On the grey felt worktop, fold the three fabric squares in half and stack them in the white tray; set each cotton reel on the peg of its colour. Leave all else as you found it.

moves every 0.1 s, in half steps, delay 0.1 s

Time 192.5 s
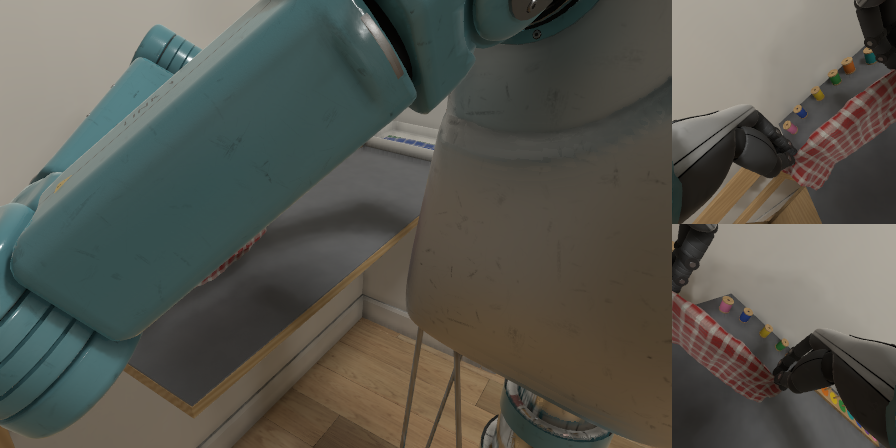C528 R472570425499600500416499555000t514547623i521554625m504543623e557530448 L446570386499600501583501445000t513460623i522454624m503453624e464539300

Re511558454
Re510558447
Re510554443
Re506548438
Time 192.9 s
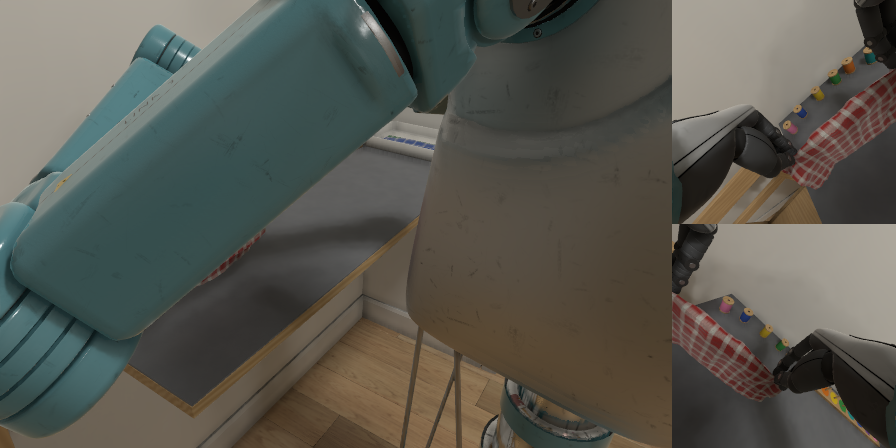C528 R473570425499600500416499555000t514547623i521554625m504543623e559539440 L446570386499600501583501445000t513460623i522454624m503453624e464539300

R500500500e505542434
Re503530440
hold
hold
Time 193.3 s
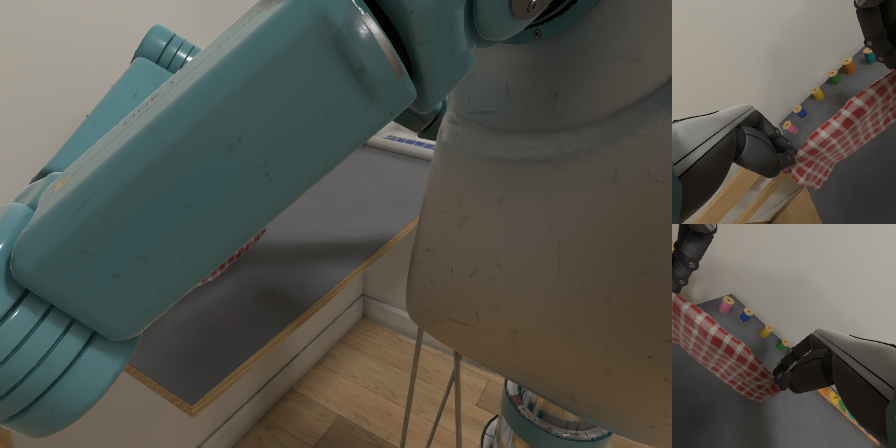C528 R473570425499600500416500555000t514547623i521554625m504543623e560548427 L446570386499600501583501445000t513460623i522454624m503453624e464539300

hold
hold
R500500500
B502497499
B506492495
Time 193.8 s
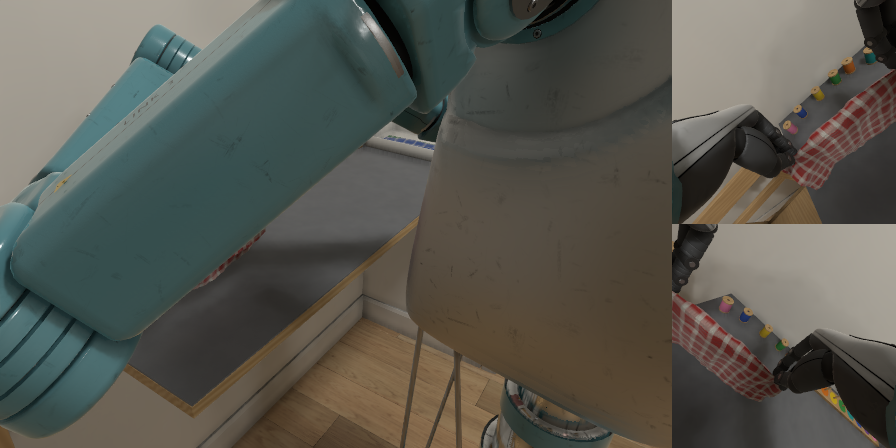C528 R473570425499600500416499555000t514547623i521554625m504543623e560548426 L446570386499600501583501445000t513460623i522454624m503453624e464539300

B512485490
B517478486
B521471482
B526465479
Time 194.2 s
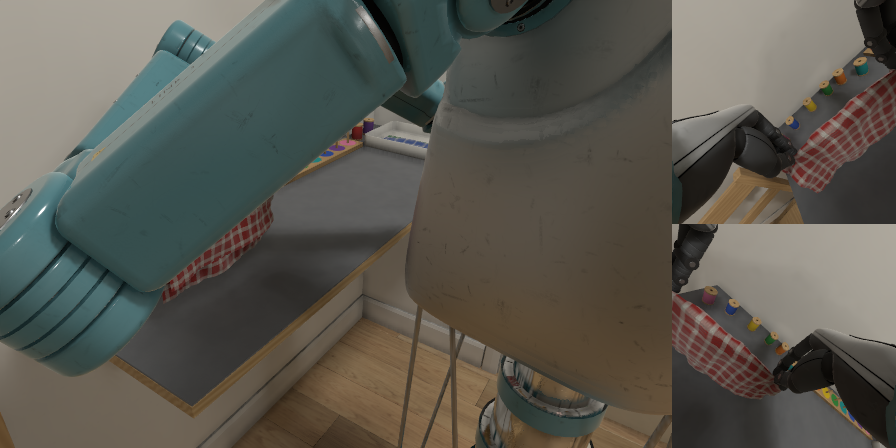C528 R478570441499600500419499558000t514547623i521554625m504543623e566548438 L449570403499600501581501441000t513460623i522454624m503453624e464539317

B530459476
B533455473
B535451470
B537448468
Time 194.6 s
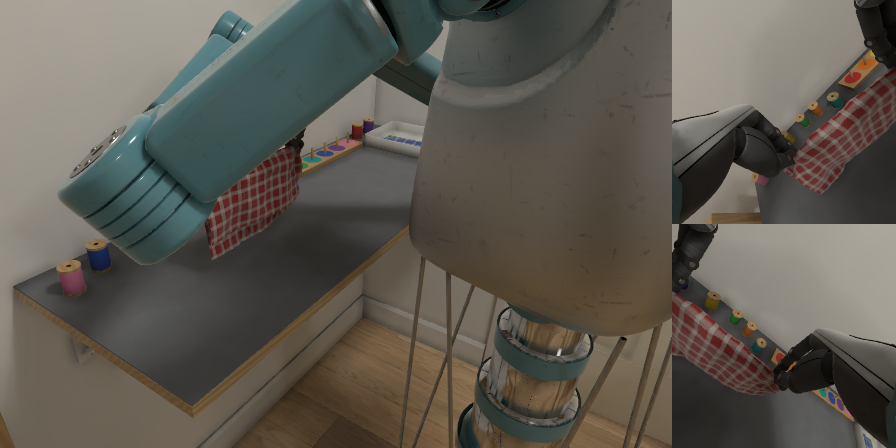C528 R488570469499600500423499564000t514547623i521554625m504543623e574548456 L458570433499600501577501436000t513459622i521454624m503453625e465539341

B538447468
B539446467
B539446467
B538447468
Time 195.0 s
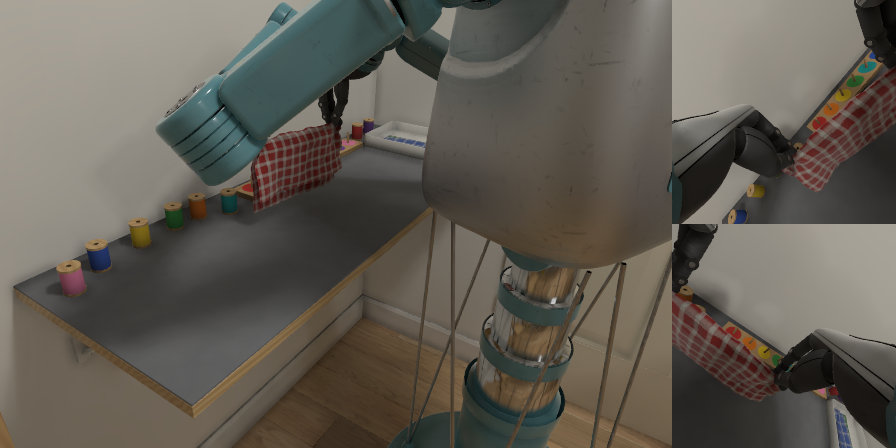C528 R507570506499600500430499572000t514547623i521554625m504543623e591548484 L473570473499600501570501428000t513459622i521454624m503453625e471539381

B537449469
B535452470
B532455473
B528460476
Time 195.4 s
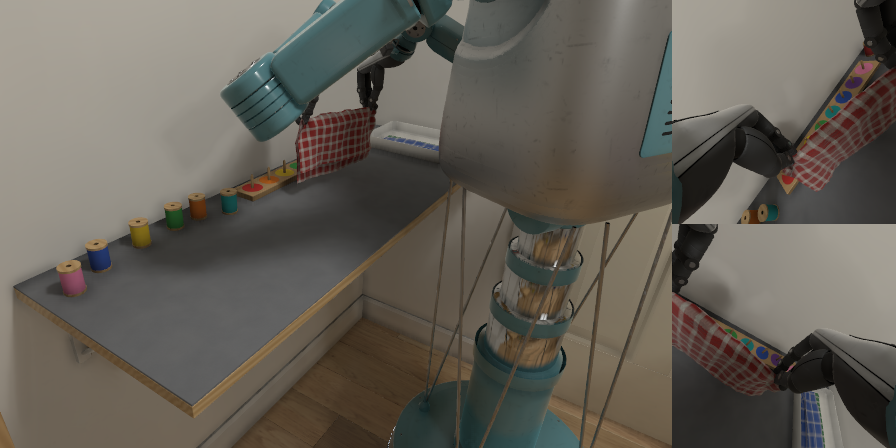C528 R528570539499600500437499578000t514547623i521554625m504543623e610548510 L491570510499600501563501422000t512459622i521454624m503453625e480539418

B525466479
B521472483
B516479487
B511486491
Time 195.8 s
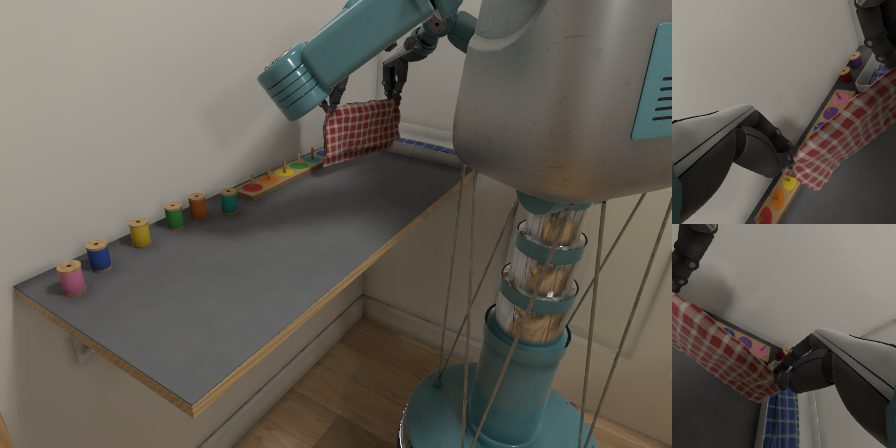C528 R544571560499600500443499582000t514547623i521554625m504543623e626548528 L505570533499600501557501418000t512459622i521455624m503453625e490539447

B505493495
hold
hold
hold
